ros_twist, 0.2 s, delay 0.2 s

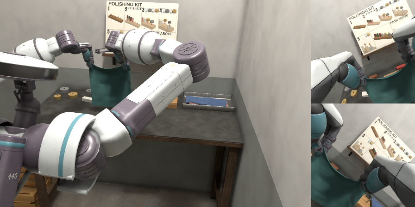R 884 -93 1098, 36 -9 -93, 92 17 34, 0, tips 20 49 154, 32 62 155, 6 62 155. L 864 91 1096, 36 -11 -93, -93 -17 -34, 0, tips 18 -49 154, 25 -66 155, 6 -62 153. Base. Camera -549 -548 1582, 89 17 -43, 20 -98 3

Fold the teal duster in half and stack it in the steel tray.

right_twist: {linear: {x: 0.009, y: -0.106, z: 0.001}, angular: {x: -0.01, y: 0.02, z: 0.12}}
right_gripper: {position: 0.000}
right_thumb: {thumb_x: 0.000, thumb_y: 0.000, thumb_z: 0.000}
right_index: {index_x: 0.000, index_y: 0.000, index_z: 0.000}
right_middle: {middle_x: 0.000, middle_y: 0.000, middle_z: 0.000}
left_twist: {linear: {x: -0.006, y: -0.116, z: 0.002}, angular: {x: -0.06, y: 0.00, z: 0.10}}
left_gripper: {position: 0.000}
left_thumb: {thumb_x: 0.000, thumb_y: 0.000, thumb_z: 0.000}
left_index: {index_x: 0.000, index_y: 0.000, index_z: 0.000}
left_middle: {middle_x: 0.000, middle_y: 0.000, middle_z: 0.000}
cmd_vel: {linear: {x: 0.000, y: 0.000}, angular: {z: 0.00}}
